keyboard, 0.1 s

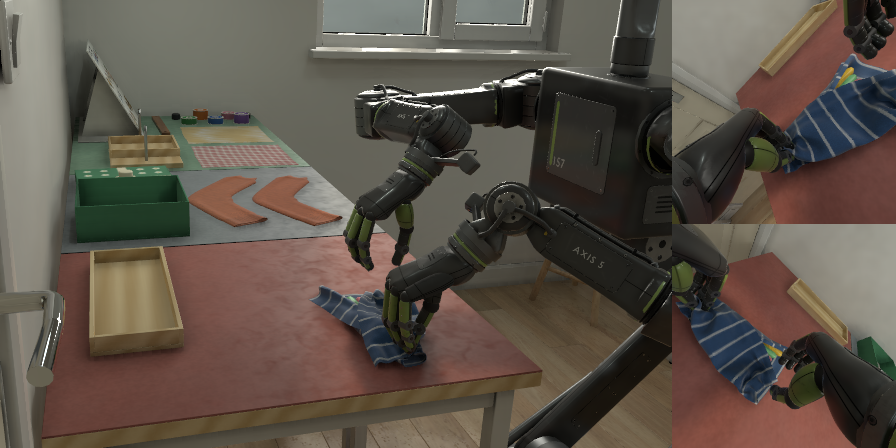R 89 407 1078, 1 100 1, -92 1 -39, 34, tips 15 22 125, 21 71 126, 4 71 125, -13 72 121, -28 74 109. L 113 447 893, -7 100 1, 100 7 6, 0, tips 16 -38 125, 22 -51 126, 4 -48 126, -12 -47 122, -28 -49 109. Base. Camera 476, 1 31 95, 100 -4 0

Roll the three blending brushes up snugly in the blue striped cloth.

R> s1 e4 L> e3
